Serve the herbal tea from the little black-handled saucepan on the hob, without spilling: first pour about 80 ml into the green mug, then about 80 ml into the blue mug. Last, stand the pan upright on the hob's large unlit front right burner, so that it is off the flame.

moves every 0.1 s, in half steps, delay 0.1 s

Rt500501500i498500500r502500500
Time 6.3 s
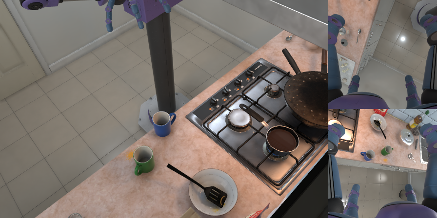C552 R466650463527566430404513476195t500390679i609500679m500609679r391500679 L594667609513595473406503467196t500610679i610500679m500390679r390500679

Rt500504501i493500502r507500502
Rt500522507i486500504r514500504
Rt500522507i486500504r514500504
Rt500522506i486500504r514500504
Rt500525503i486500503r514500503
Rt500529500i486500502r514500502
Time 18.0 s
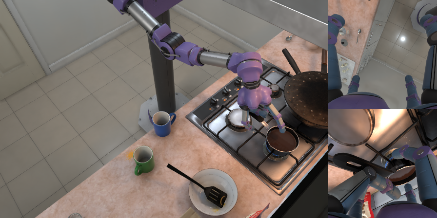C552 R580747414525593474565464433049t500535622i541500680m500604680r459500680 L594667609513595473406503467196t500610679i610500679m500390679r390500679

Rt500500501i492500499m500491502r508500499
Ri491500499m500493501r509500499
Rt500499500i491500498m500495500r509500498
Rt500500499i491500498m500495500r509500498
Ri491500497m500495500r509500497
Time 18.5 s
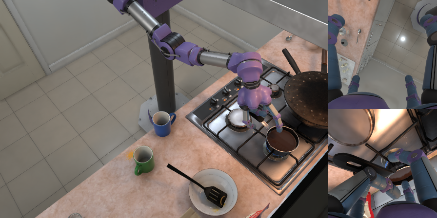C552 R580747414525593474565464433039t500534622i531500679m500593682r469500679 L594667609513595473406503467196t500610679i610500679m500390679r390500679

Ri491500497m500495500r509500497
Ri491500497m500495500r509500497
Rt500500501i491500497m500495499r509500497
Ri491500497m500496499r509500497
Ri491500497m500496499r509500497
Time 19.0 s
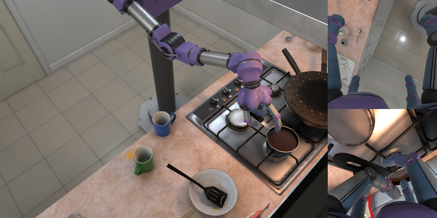C552 R581747414525593474565464433030t500535622i516500674m500584682r484500674 L594667609513595473406503467196t500610679i610500679m500390679r390500679

Ri492500497m500495500r508500497
Rt500500499i491500496m500495499r509500496
Ri491500496m500495499r509500496
Ri491500496m500496499r509500496
Rt500500502i492500496m500496499r508500496
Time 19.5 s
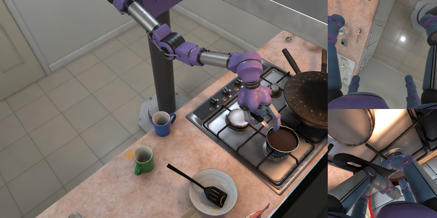C552 R580747414525593474565464433023t500535621i508500671m500578681r492500671 L594667609513595473406503467196t500610679i610500679m500390679r390500679

Rt500500501i492500495m500496499r508500495
R500498500499500498500m500496499
R498496501495500496500t500500499m500497499
R498492501489500495500
R499488503484500494500
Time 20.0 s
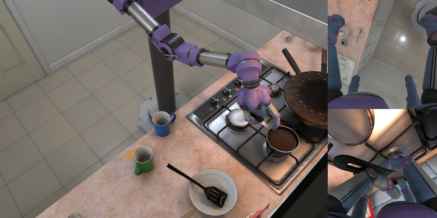C552 R580746414527592471565461435018t500535622i508500672m500572679r492500672 L594667609513595473406503467196t500610679i610500679m500390679r390500679

R499484503480500492500t500499499
R498486501480500492500t500498500
R498486501486500493500t500496503i492503495r508503495
Rt500494505
R501492502495500496500t500493506i492505494r507505495
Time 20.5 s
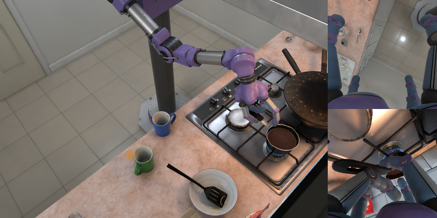C552 R580743414530587460563451440019t500534619i509496673m500572679r491496673 L594667609513595473406503467196t500610679i610500679m500390679r390500679

Rt500494507
R500496500t500496506
Rt500498499
hold
hold
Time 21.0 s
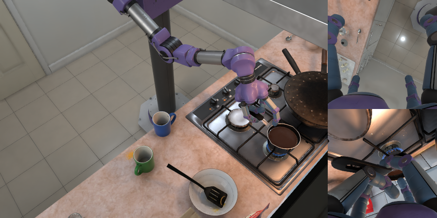C552 R580743413531586460563450440022t500531618i509496673m500572679r491496673 L594667609513595473406503467196t500610679i610500679m500390679r390500679

hold
hold
hold
hold
hold
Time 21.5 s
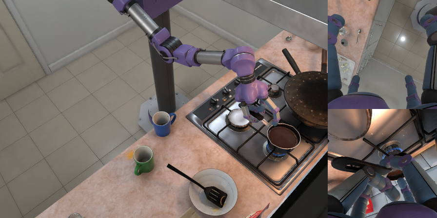C552 R580743413531586460563450440021t500531617i509496673m500572679r491496673 L594667609513595473406503467196t500610679i610500679m500390679r390500679

hold
hold
hold
hold
hold
